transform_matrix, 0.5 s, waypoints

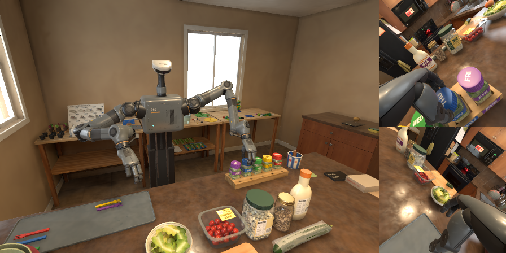R 521 -216 203, 1 1 -100, 94 35 1, 70, tips 17 3 124, 27 90 125, 6 90 125, -13 40 67. L 434 465 131, 0 -1 -100, -100 1 0, 49, tips 17 -12 124, 26 -78 125, 6 -79 125, -13 -40 62. Base. Camera 1308 -195 701, -90 29 -32, 30 95 1
right matrix: -0.352 0.936 0.007 0.521 0.936 0.352 0.010 -0.216 0.007 0.010 -1.000 0.203; gripper: 0.070; thumb: 0.017 0.003 0.124; index: 0.027 0.090 0.125; middle: 0.006 0.090 0.125; ring: -0.013 0.040 0.067
left matrix: -0.006 -1.000 0.005 0.434 -1.000 0.006 -0.008 0.465 0.008 -0.005 -1.000 0.131; gripper: 0.049; thumb: 0.017 -0.012 0.124; index: 0.026 -0.078 0.125; middle: 0.006 -0.079 0.125; ring: -0.013 -0.040 0.062
base: 0.000 0.000 0.000

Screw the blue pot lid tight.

right matrix: -0.352 0.936 0.007 0.520 0.936 0.352 0.010 -0.216 0.007 0.010 -1.000 0.203; index: 0.028 0.089 0.125; middle: 0.006 0.091 0.125
left matrix: -0.206 -0.979 0.004 0.432 -0.979 0.206 -0.001 0.467 0.001 -0.004 -1.000 0.130; gripper: 0.035; thumb: 0.018 -0.034 0.120; index: 0.025 -0.067 0.123; middle: 0.006 -0.066 0.122; ring: -0.013 -0.041 0.058
